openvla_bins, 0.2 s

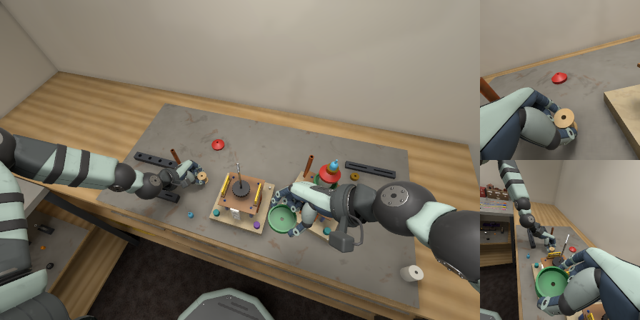R 85 112 439, -43 68 59, -44 -73 53, 34, tips 12 8 104, 12 72 106, 5 38 54, -8 35 48. L -125 58 745, 59 43 68, 2 83 -55, 10, tips 13 -22 104, 13 -52 105, 6 -37 59, -8 -34 53. Base. Camera 675, -7 -55 -83

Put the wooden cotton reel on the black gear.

128 128 128 128 128 128 58 128 128 128 128 128 128 128 128 128 128 128 128 128 128 128 128 128 128 0 128 128 128 128 129 128 128 128 127 128 128 127 128 128 128
